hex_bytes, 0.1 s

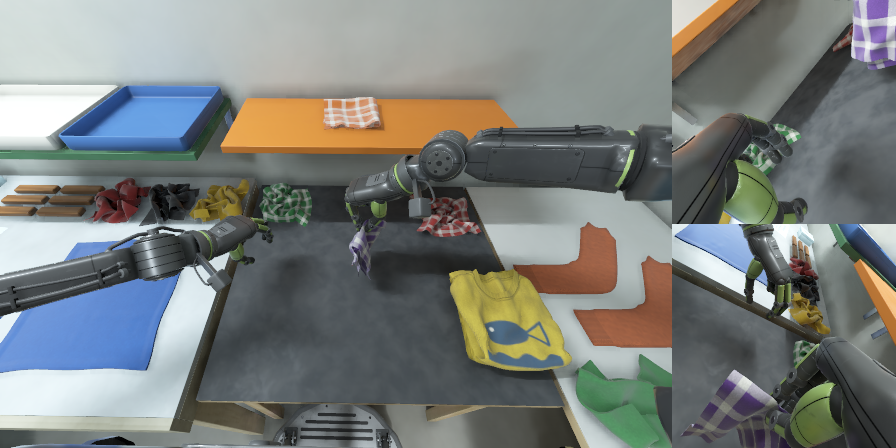R 50 418 363, -7 100 2, -95 -7 31, 0, tips 16 29 124, 22 44 124, 3 43 124, -10 43 56, -22 42 51. L -183 499 359, 16 95 26, -51 31 -80, 46, tips 15 -17 124, 24 -77 125, 6 -77 125, -10 -40 66, -22 -39 60. Base. Camera 610, 0 75 66, 100 0 0

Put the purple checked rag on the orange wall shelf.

7E27D47727EC7ED89BFFF800800800800800800800800800800800800800800800800800800800800800864800800800800800800800800800800800800800800800800800800
